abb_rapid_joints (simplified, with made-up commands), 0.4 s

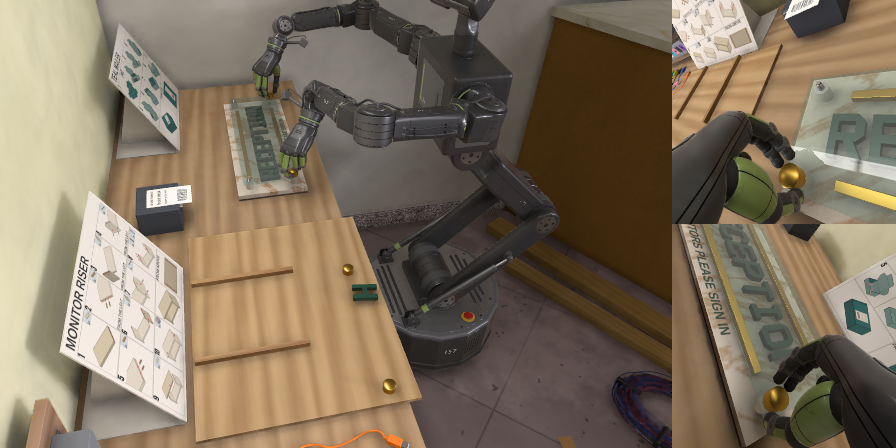R joints 97 72 -101 80 117 -57 -43, 518 -415 65, 0 1 -100, 73 68 0, 30, tips 15 24 124, 23 69 125, 6 69 126, -10 41 66, -21 40 59. L joints 100 14 -103 95 67 -99 123, 513 59 64, 0 0 -100, -73 -68 0, 30, tips 14 -25 124, 24 -69 125, 6 -69 125, -10 -40 66, -21 -39 59. Torso joints 328. Base. Camera 689 1367 984, -17 -74 -65, -98 21 1
T_ROB_R: MoveAbsJ [97.3,71.9,-100.6,79.8,117.4,-57.5,-43.1], v10, fine, tool0;
T_ROB_R: g_MoveTo 30.3;
T_ROB_R: Set_thumb [15.2,23.9,124.5];
T_ROB_R: Set_index [23.3,69.3,125.1];
T_ROB_R: Set_middle [6.2,69.1,125.8];
T_ROB_R: Set_ring [-10.0,40.5,66.2];
T_ROB_R: Set_little [-21.1,39.6,59.2];
T_ROB_L: MoveAbsJ [99.7,14.4,-103.1,95.1,67.2,-98.7,122.5], v10, fine, tool0;
T_ROB_L: g_MoveTo 29.6;
T_ROB_L: Set_thumb [14.5,-24.5,124.3];
T_ROB_L: Set_index [23.9,-69.3,125.2];
T_ROB_L: Set_middle [6.2,-68.9,125.4];
T_ROB_L: Set_ring [-9.6,-40.4,66.0];
T_ROB_L: Set_little [-21.0,-39.4,59.5];
Set_torso [328.1];
Set_base [0.0,0.0,0.0];

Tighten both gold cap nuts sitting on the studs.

T_ROB_R: MoveAbsJ [97.2,72.0,-100.6,80.0,117.3,-57.3,-43.1], v10, fine, tool0;
T_ROB_R: Set_thumb [14.5,23.7,124.5];
T_ROB_R: Set_index [23.2,69.4,125.1];
T_ROB_R: Set_middle [6.1,68.8,126.0];
T_ROB_R: Set_ring [-10.0,40.5,66.4];
T_ROB_R: Set_little [-21.7,39.5,58.4];
T_ROB_L: MoveAbsJ [99.7,14.2,-103.1,95.0,67.2,-98.7,122.5], v10, fine, tool0;
T_ROB_L: g_MoveTo 29.9;
T_ROB_L: Set_thumb [14.4,-24.8,124.3];
T_ROB_L: Set_index [24.0,-69.4,125.2];
T_ROB_L: Set_middle [6.2,-69.0,125.4];
T_ROB_L: Set_ring [-9.7,-40.4,65.4];
T_ROB_L: Set_little [-21.4,-39.6,59.2];
